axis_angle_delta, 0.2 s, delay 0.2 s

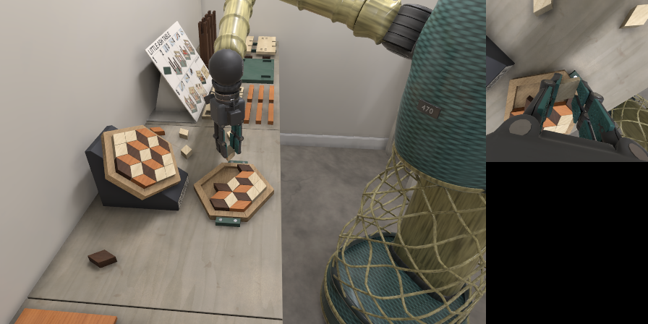R 624 -257 81, 0 0 -100, -100 -9 0, 30. Base. Camera 900 472 584, -33 -74 -58, -92 40 0

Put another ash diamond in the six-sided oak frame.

position: 0.0 4.1 -1.6; rotation: 0.14 0.03 -0.99 3.8; gripper: 2.1
base: 0.0 0.0 0.0
